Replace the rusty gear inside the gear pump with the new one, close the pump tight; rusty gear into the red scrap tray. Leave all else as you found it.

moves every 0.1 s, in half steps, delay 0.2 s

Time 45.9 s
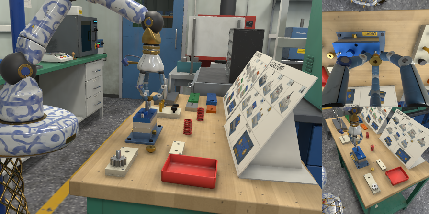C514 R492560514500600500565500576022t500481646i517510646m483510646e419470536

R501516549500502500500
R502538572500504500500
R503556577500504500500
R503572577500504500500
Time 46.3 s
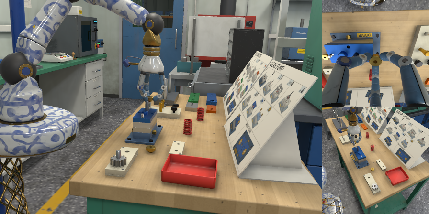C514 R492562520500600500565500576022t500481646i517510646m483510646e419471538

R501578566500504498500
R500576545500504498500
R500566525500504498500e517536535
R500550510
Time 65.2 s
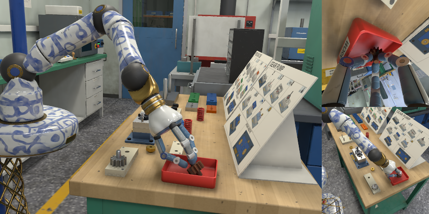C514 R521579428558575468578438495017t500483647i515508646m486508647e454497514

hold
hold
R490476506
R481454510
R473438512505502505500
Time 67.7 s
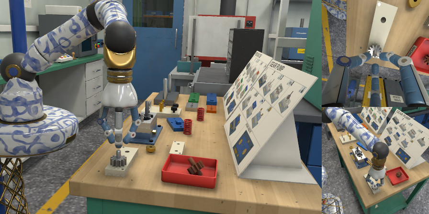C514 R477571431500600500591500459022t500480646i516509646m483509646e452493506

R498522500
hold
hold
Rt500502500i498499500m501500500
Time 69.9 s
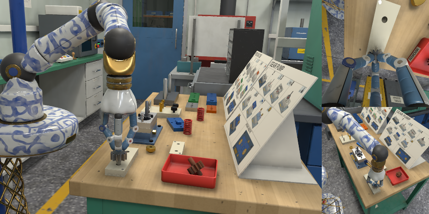C514 R477572431500600500591500460007t500489647i510506647m490506646e452494506

R518440584500490500500t500510495i487492492m511494493
R520450599500490502500
R521458603501490502500m511494494e466482578
R522466608502488500500e466488576
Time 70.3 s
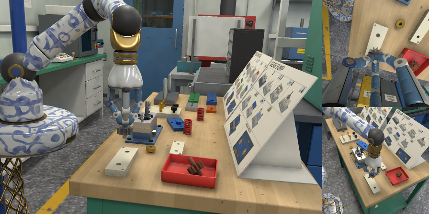C514 R480559445500600500594500466007t500489646i510506647m490506646e446487516

R524472610502488500500e463488572
R521480612501490502500
R523488612501490502500
R523500612500488500500
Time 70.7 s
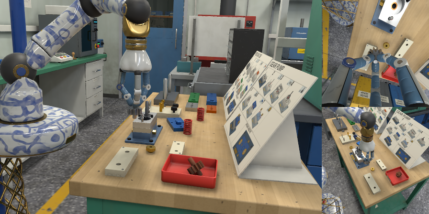C514 R484552468500600500596500473007t500489646i510506647m490506646e438483532

R522512608500488500500
R515530586502490500500
R511544560502492500500e494520534
R506534528
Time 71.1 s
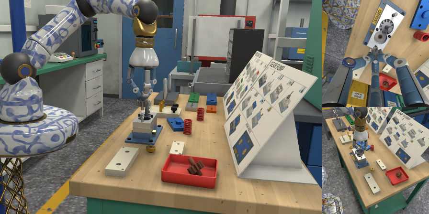C514 R488553491500600500598500481007t500489646i510506647m490506646e431483545

hold
hold
hold
R500512500504498501500
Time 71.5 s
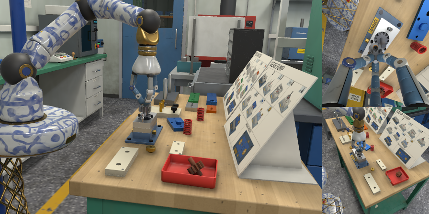C514 R489559496500600500599500484007t500489646i510506647m490506646e430486550

R499524498508498502500
R499528498508498500500
R499524498
R500520500502500500500m511495494
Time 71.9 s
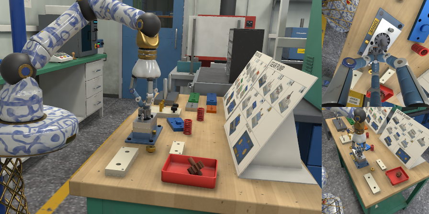C514 R489563496499600504599502485007t500489646i510506647m490506646e431486548

R500516500
R500514500
R498516500
R498516500
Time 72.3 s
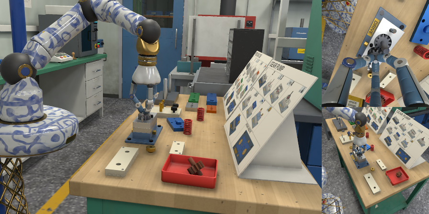C514 R489567496499600505599502485007t500489646i510506647m490506646e433487548

R500514500
R500508500
hold
hold
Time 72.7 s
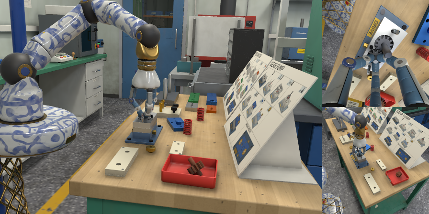C514 R489570496499600505599502485007t500489646i510506647m490506646e434488548

Rt499507496i490494494m508496496
Rt500502499i496498498m503499499
Rt500499500i501500500m499500500
Rt500499500i501501500m499501500
Rt500498500i501501500m498501500
Rt500498500i502501500m498501500
Rt500495500i505502500m495503500
Rt500495500m496502500
hold
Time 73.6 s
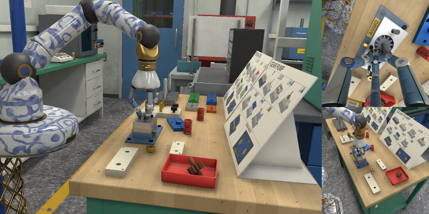C514 R489570496499600505599502485013t500486647i513508647m488507646e434488548

hold
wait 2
R500476500
R501452502500498500500t500497500i502501499m497501500
R511442513500494500500t500495500i504502499m495503500
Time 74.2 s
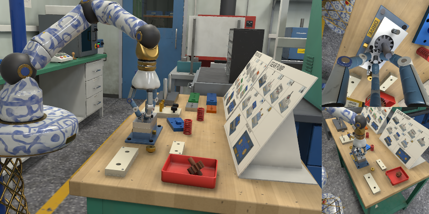C514 R489570496499600505599502485021t500481647i517510647m484509646e434488548

R525450524498490500500t500498500i502501500m497501501
R539466536498488500500t500494500i506503500m494503500
R545482545498488500500t500497500i503502500m497502500
R548496548500488500500t500492500i507504500m493504500
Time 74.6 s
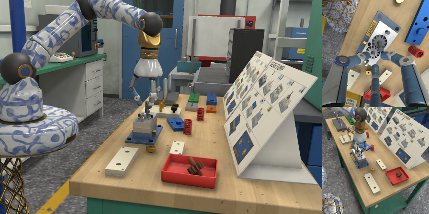C514 R492560499499600504599502489028t500478647i519511646m481511646e431485547

R550504551500488498500t500498500i502501500m498502500
R548510548500490498500t500493500i506503500m494504500
R546516548499490498500t500498500i502501500m498501500
R546520548499488498500t500493500i507504500m493504500
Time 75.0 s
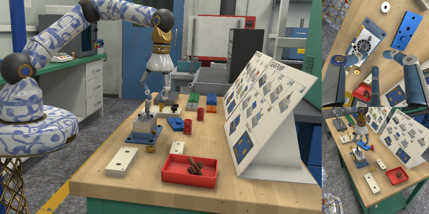C514 R501558509498600503600502498041t500471647i525514646m475514646e433488549

R546524548500488498500t500498500i502502500m498501500
R545526545500488498500t500493500i506504500m494504500
R543530543499488498500t500498500i502501500m498501500
R540538542499488498500t500493500i506503500m494504500
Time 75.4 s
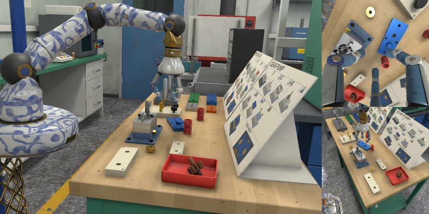C514 R511562519499600502600501506053t500466647i530517646m470517647e438494550

R537544537500490498500t500498500i502501500m498501500
R529550527500490498500t500493500i506504500m494503500
R520552519499490498500t500489500i510506500m490505500
R508536510499492498500t500486500i513507500m487507500
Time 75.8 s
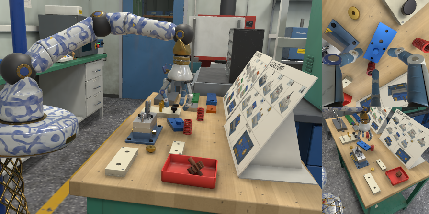C514 R519570528499600501599501514063t500460647i534520647m466520647e443502550

hold
R500500500i505503500
hold
R500502500
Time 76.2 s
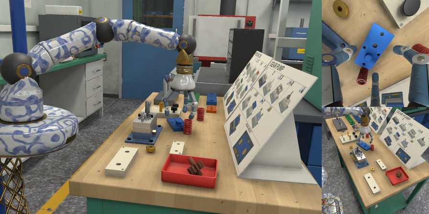C514 R522577530500600500598500519090t500447647i546526647m454526647e444506551

R500518500
R502536500
R502544500
R500542500
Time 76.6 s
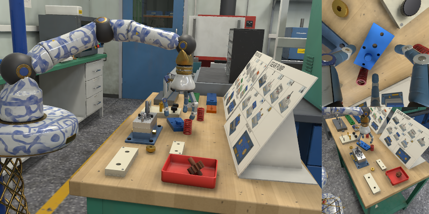C514 R522579530500600500598500519093t500445647i547527647m453527647e445506552

R498526500
hold
hold
Rt500503500i498499500m503499500
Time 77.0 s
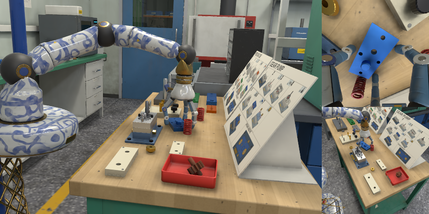C514 R522587530500600500598500519093t500445647i547527647m452527647e446510552

Rt500508500i493496500m507496500
Rt500512500i490494500m510494500
Rt500512500i490494500m510494500
Rt500499500m510494500
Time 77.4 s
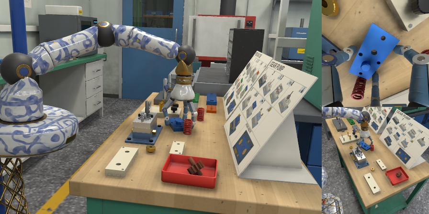C514 R522587531500600500598500519084t500451647i543525647m457525647e446510553

Rt500502499i498498499m502498499
Rt500508499i494495499m504495499
Rt500514498i490492498m507493498
Rt500515498i489491498m510492498
Rm509491498
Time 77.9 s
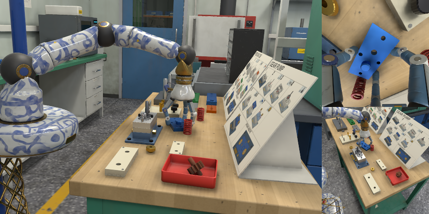C514 R522587531500600500598500519073t500452647i537523647m464522646e446510553

Rt500513498i494491498m507491498
Ri495490498m505491498
Ri496490498
R500496500
R500476500i496489498m504490498
R500448498500502500500i491493498m508493498
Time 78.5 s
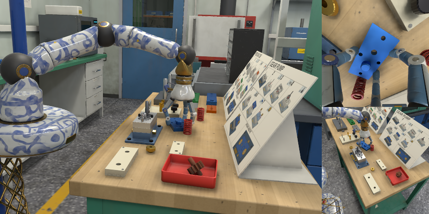C514 R522587531500600500598500519068t500453647i533522646m467522646e446510553

R497420495502508500500
R494400492500514500500
R485392484500516500500i494491497m505493498
R475394476500516500500
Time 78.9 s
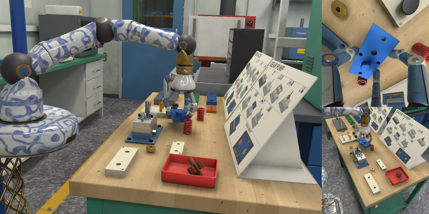C514 R522575530500600501599500515066t500453647i531522646m469522646e444506551

R462406460500516500500
R451420448500516502500i497491498m504492498
R437444436500518502500e467460499
R428468428500518502500
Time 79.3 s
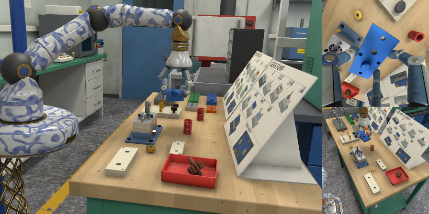C514 R516555524501600501600499504065t500453647i530522645m470522646e439496549

R423494423500516502500
R425514423500516502500
R438530439500514502500i497490499m503491499
R453538454500512502500
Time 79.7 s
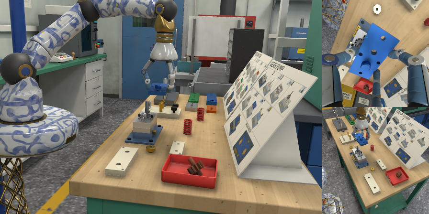C514 R501550508501600501600499492065t500453647i531522645m470521645e432487549

R475528476
R490510491498502501500
hold
hold
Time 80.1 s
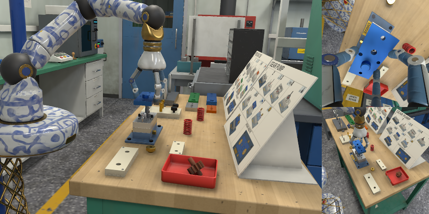C514 R494556500501600502599499485065t500452647i531521646m470521646e430485549

R500504500498500501500i497490498m502491498
R498510501495500503500
R498516501
R500518500i494493498m505493498
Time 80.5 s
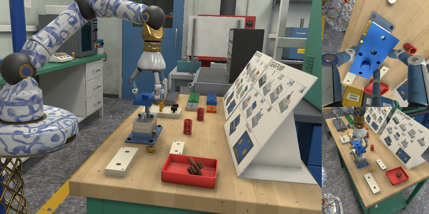C514 R493557500500600500599500485065t500452647i531521646m470521646e429485550

R500522500
R498524500
R498524500
R500524500
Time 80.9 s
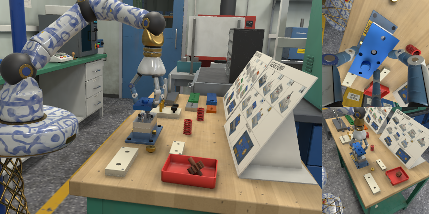C514 R493561501499600499599500485065t500452647i530522646m470521645e430487551

R500524500
R498524500
R498524500
R498524500
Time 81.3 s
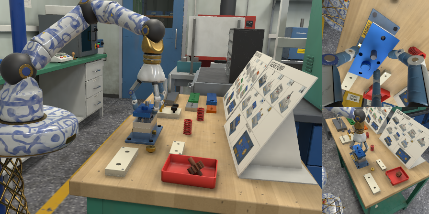C514 R493567501499600499599500485065t500452647i530522646m470521645e432489551

R500514500
R500504500
hold
hold
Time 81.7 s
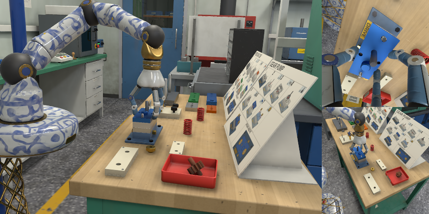C514 R493571501499600499599500485064t500453647i530522645m471522645e433490552

Rt500510499i497494499m503494499
Rt500503500i499498500m501498500
Rt500499500i501500500m499500500
Rt500499500i501501500m499500500
Rt500498500i502501500m498501500
Rt500498500i503501500m497501500
Rt500495500i508503500m492503500
Rt500493500i514505501m485505501
Rt500496500i512503501m487504501
R500500500t500500499m492502501
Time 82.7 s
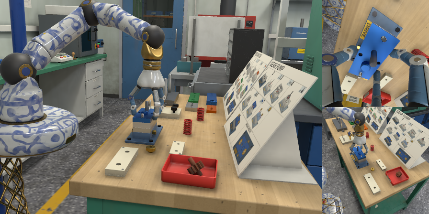C514 R493571501499600499599500485077t500447647i535525646m465525645e433491552

Rt500502500i504500500m497500500
Rt500502500i502500500
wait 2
R500476500
R500454502500498498500t500503500i498498500m502498500
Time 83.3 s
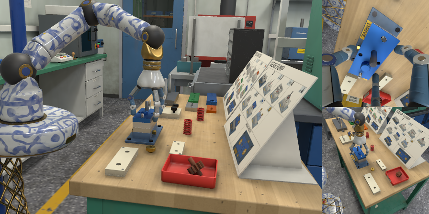C514 R493571501499600499599500485091t500446647i546527647m454527646e433491552

R499452520500486498500i497498500m503497500e478484505
R501468541500472500500t500506500i492495500m508495500
R502484556500462502500t500504500i497498500m504498500
R500494562501460502500t500505500i496498500m504498500
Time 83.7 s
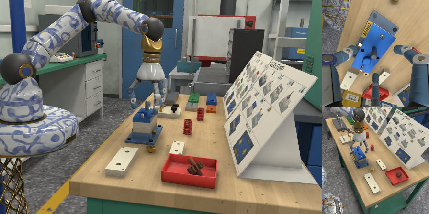C514 R493564502501600499599499488087t500448647i545526647m455526646e430488552

R500502564502460500500t500505500i496498500m504498500
R498508561502462500500t500505500
R498514561502462500500t500505500i496497500m504498500
R500518562502462500500t500505500i496497500m504498500
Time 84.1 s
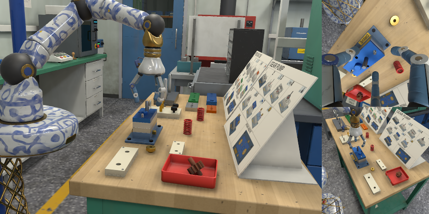C514 R493562515500600499599500516074t500454647i539523647m461523646e424486555

R501524560502462500500t500505500i496497500m504498500
R500530553502462500500t500505500i494497500m506496500
R499538549502460500500t500505500m504497500
R498546543502460500500t500507500i494497500m505497500
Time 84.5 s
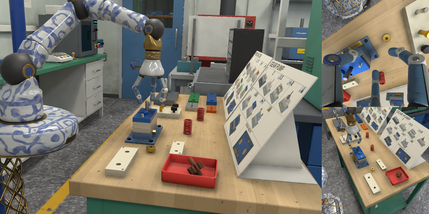C514 R493566527500600499591500542063t500461647i535519647m466520646e420485558

R499552531502462500500m504498500
R498552518502466499500t500505500i495497500m504498500
R498534508500478498500t500505500i495497500m504498500
Rm504498500
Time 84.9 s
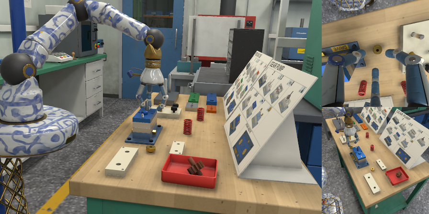C514 R493575536499600500575501566049t500468647i528516647m471517646e420487560

Rt500502499i497498499
Rt500506498i493496497m507496498
R500500500t500500501i499500500m501499500
R500512500t500499501i502501501
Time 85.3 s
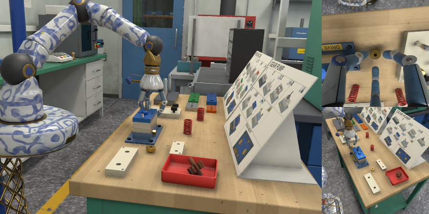C514 R493580537500600500568500573039t500473646i524513647m475514646e421488560

R498526500t500497501
R498532500
R498530500
R500518500
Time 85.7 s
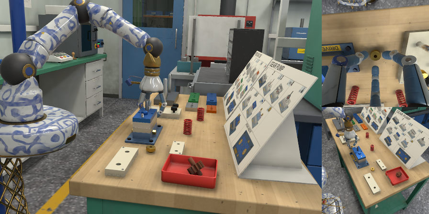C514 R493582537500600500568500573037t500473647i523513646m477513646e422489561

hold
hold
Rt500503500i498499500m502499500
Rt500506500i493496500m507496500
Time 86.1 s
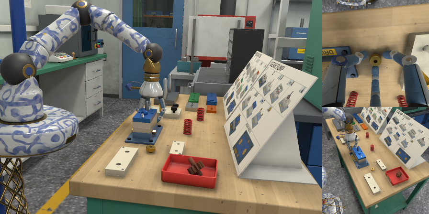C514 R493587538500600500568500573038t500473647i523513647m477513646e423491561

Ri494497500m508495500
Rt500506500m504498500
Rt500501500i499500500
Rt500503498i495497498m504498498
Rt500506497i491495496m509495496
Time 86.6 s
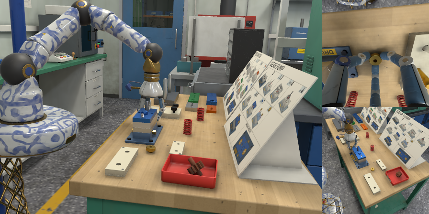C514 R493587538500600500568500573025t500479647i518511647m483510647e423491561

Rt500507497m509495496
Ri492495496m508495496
hold
hold
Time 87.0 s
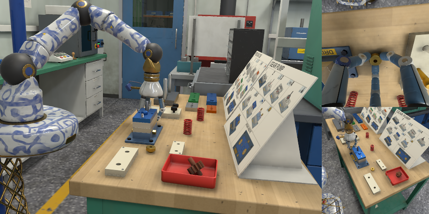C514 R493587538500600500568500573023t500480646i517510646m484510646e423491561

R501472496
R500444490
R498422471
R498416448i491496496
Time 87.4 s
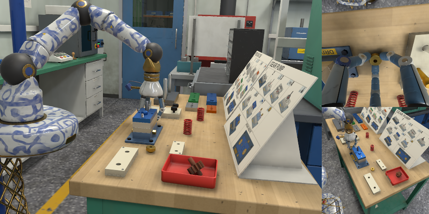C514 R493585537500600500568500573023t500480646i517509646m484509646e422490561

R498420428t500507497i490495495m509495495
R497428417
R498452421
R497472432e516492475
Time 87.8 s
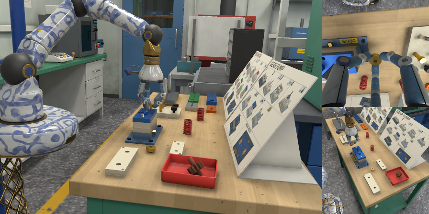C514 R492568528501600500568499573022t500480646i517510646m484509646e420482555

R499488459
R499496485
hold
hold
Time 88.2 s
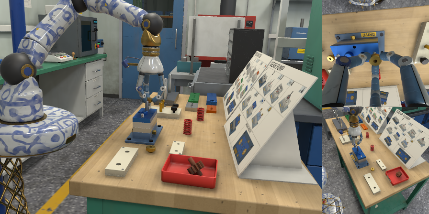C514 R492561514500600500568500573022t500480646i517510646m484509646e422479549

hold
hold
R500500502
hold
hold
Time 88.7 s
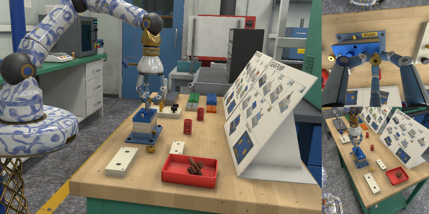C514 R492561514500600500568500573022t500480646i517510646m484509646e422479549

hold
R500510498
R502518499
R502522499
R500518500502504500500
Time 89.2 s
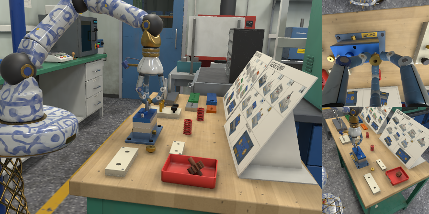C514 R492563514500600500568500573022t500480646i517510646m484509646e422479549

R498510500502526500500
R500502500500548500500
R500500500498562500500i489496495m508494496
R500500500498558500500t500505498i492497497m506495497
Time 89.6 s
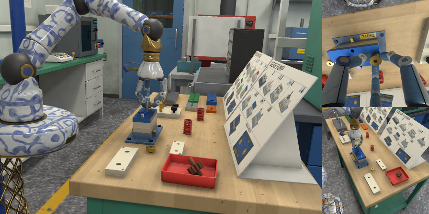C514 R492566514500600501577500564022t500481646i517509646m484510645e423481550

R500500500500538500500t500502499i497499499m502499499
Rt500499500i501500500m500501500
Rt500499500m499501500
R500500500500500500500t500498500i502501500m499501500
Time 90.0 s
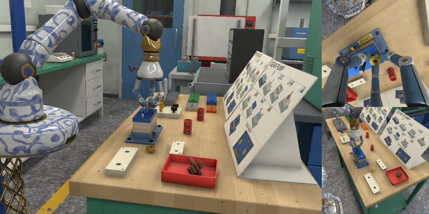C514 R492566514500600500593500536024t500480646i517510646m483510646e424484553

Rt500498500i502501500m498501500
Rt500494500i505503500m495503500
Rt500491500i508505500m491505500
hold
hold
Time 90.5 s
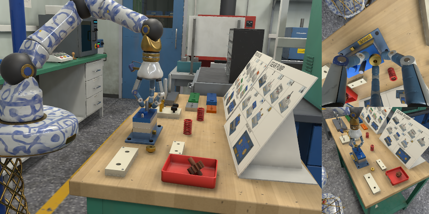C514 R492566514500600500593500536033t500475646i522512646m479512646e424484553

Rm497501501
hold
Rt500499500
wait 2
R518500492
R533500491
